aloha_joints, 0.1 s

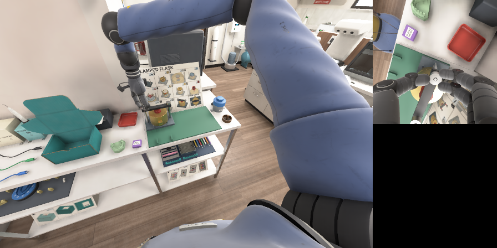R joints 115 16 -105 100 -77 21 153, 729 49 140, 0 0 -100, 93 35 0, 17, tips 0 -22 159, 15 18 161, -15 17 161. Torso joints 601. Camera 135 -25 559, 68 -20 -71, -28 -96 0
[2.000, 0.273, -1.838, 1.751, -1.350, 0.373, 2.672, 0.11, 0.000, -0.022, 0.159, 0.015, 0.018, 0.161, -0.015, 0.017, 0.161, 0.601]

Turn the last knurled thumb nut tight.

[2.015, 0.267, -1.860, 1.748, -1.332, 0.387, 2.622, 0.14, 0.000, -0.025, 0.159, 0.015, 0.021, 0.161, -0.015, 0.021, 0.161, 0.600]
